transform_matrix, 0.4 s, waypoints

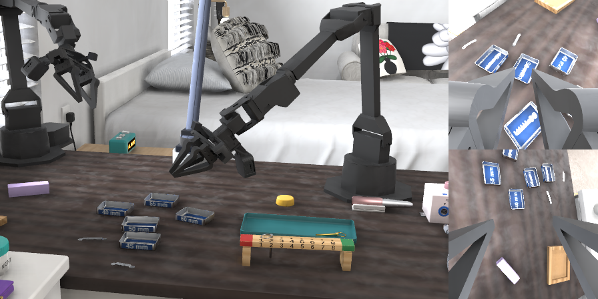R 313 -146 945, 34 46 -82, 92 0 39, 66. L 404 101 834, 46 -65 -60, -80 -60 2, 19. Camera 1508 486 1203, -93 -24 -26, -26 97 2
right matrix: -0.181 0.922 0.342 0.313 0.886 0.002 0.464 -0.146 0.427 0.387 -0.817 0.945; gripper: 0.066
left matrix: 0.375 -0.803 0.464 0.404 -0.475 -0.596 -0.648 0.101 0.796 0.022 -0.605 0.834; gripper: 0.019

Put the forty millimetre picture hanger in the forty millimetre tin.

right matrix: -0.181 0.922 0.343 0.313 0.886 0.002 0.463 -0.146 0.426 0.388 -0.817 0.945
left matrix: 0.248 -0.949 0.196 0.439 -0.731 -0.316 -0.605 0.045 0.636 0.007 -0.772 0.765
